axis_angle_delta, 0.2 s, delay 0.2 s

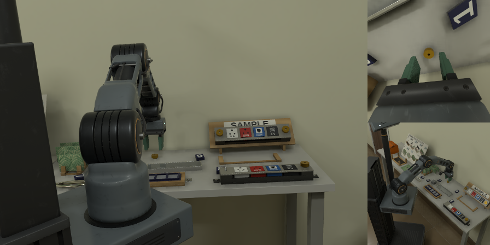R 477 412 51, 1 0 -100, -63 78 0, 45. Base. Camera -324 -649 458, 65 72 -24, 73 -68 -6

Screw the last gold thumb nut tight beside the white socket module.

position: 0.0 0.0 -3.1; rotation: 0.58 -0.48 -0.66 0.1
base: 0.0 0.0 0.0
